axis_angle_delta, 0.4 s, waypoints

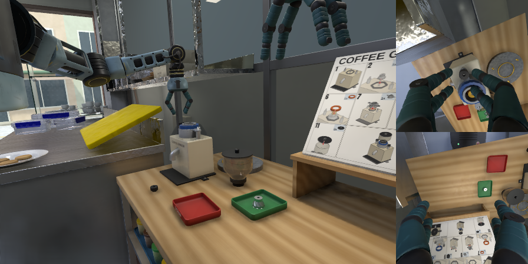R 565 -78 389, 0 0 -100, 0 100 0, 112, tips 19 -66 131, 19 66 131, -19 66 131, -19 -66 131. L 515 506 249, 1 5 -100, 97 -23 0, 33, tips 18 25 131, 19 -24 131, -19 -24 131, -19 24 131. Base. Camera 256 -387 324, 35 92 -18, 93 -36 -6

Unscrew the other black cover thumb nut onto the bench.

right position: -0.1 0.0 0.0; rotation: 0.91 0.38 0.17 0.1
left position: 1.0 1.0 -4.3; rotation: 0.23 -0.09 -0.97 7.5; gripper: 3.2; thumb: 0.0 0.0 0.0; index: 0.0 0.0 0.0; middle: 0.0 0.1 0.0; ring: 0.0 -0.1 0.0
base: 0.0 0.0 0.0
